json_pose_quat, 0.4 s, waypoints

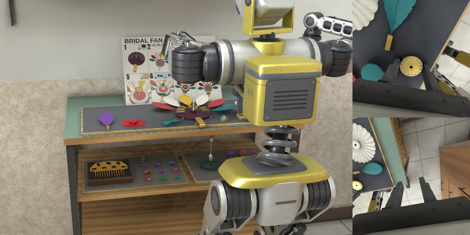R 413 -355 163, 0 0 -100, 0 -100 0, 38. L 387 -86 26, 0 0 -100, -99 -11 0, 53. Base. Camera -1064 510 561, 92 -21 -34, -22 -98 1
{"right": {"position": [0.413, -0.355, 0.163], "rotation": [0.000, -1.000, 0.001, 0.000], "gripper": 0.038}, "left": {"position": [0.387, -0.086, 0.026], "rotation": [0.000, 0.745, -0.667, 0.000], "gripper": 0.053}, "base": [0.000, 0.000, 0.000]}

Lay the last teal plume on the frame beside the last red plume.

{"left": {"position": [0.386, -0.087, 0.033], "gripper": 0.064}}
